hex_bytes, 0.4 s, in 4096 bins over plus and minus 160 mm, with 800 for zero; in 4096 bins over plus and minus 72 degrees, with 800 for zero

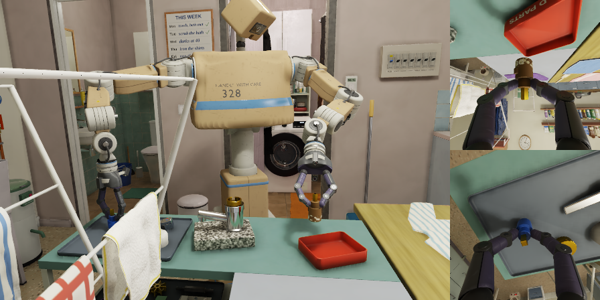R -367 394 917, 0 100 0, 89 0 -47, 18, tips 0 -18 146, 0 16 146. L 224 307 761, -18 65 -74, 97 0 -23, 18, tips 0 16 146, 0 -18 146. Base. Camera 448, -1 21 98, 100 3 0

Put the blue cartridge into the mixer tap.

800800800800800800FAF80082E7F18007AF7DF9109BB9477A57FA7A6FAB8007CD7E280084E7DA800800800
